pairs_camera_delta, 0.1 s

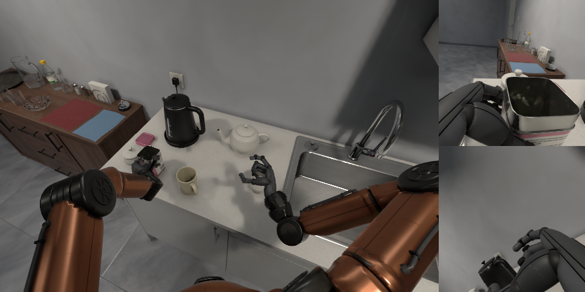R 81 59 653, -87 -42 25, 48 -72 50, 37, tips 13 4 98, 13 71 96, 5 37 63, -9 34 55. L -298 73 905, 19 -19 97, 98 14 -16, 68, tips 13 5 105, 17 -75 106, 3 -76 106, -11 -75 102. Camera 777, 0 -69 -72

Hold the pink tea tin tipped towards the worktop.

R: position x=-38 y=+4 z=+17 rotation rx=-4.0 ry=+4.3 rz=-2.7 grip=-14 thumb thumb_x=+1 thumb_y=+11 thumb_z=-8 index index_x=+1 index_y=-10 index_z=-4 middle middle_x=+0 middle_y=+0 middle_z=+0 ring ring_x=+0 ring_y=+0 ring_z=+0 | L: position x=-3 y=-17 z=-23 rotation rx=+0.5 ry=+0.3 rz=+0.4 grip=-15 thumb thumb_x=+1 thumb_y=-44 thumb_z=-1 index index_x=+0 index_y=+27 index_z=-4 middle middle_x=+1 middle_y=+16 middle_z=-2 ring ring_x=+1 ring_y=+6 ring_z=+0
